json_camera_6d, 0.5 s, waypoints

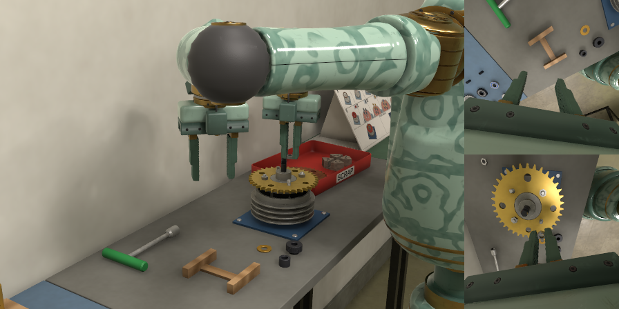R 120 -5 1240, 0 95 32, 96 10 -28, 12. L -32 29 1015, -1 95 31, 98 -5 18, 49. Base. Camera 1402, 0 -95 -32
{"right": {"position": [0.120, -0.005, 1.240], "rotation": [0.295, -0.310, 0.904, 0.955, 0.095, -0.280], "gripper": 0.012}, "left": {"position": [-0.032, 0.029, 1.015], "rotation": [-0.191, -0.308, 0.932, 0.981, -0.054, 0.184], "gripper": 0.049}, "base": [0.000, 0.000, 0.000]}

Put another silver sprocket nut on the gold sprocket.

{"right": {"position": [0.120, 0.029, 1.252], "rotation": [0.289, -0.307, 0.907, 0.957, 0.098, -0.272], "gripper": 0.009}, "left": {"position": [-0.031, 0.028, 1.016], "rotation": [-0.183, -0.309, 0.933, 0.983, -0.054, 0.175], "gripper": 0.049}, "base": [0.000, 0.000, 0.000]}
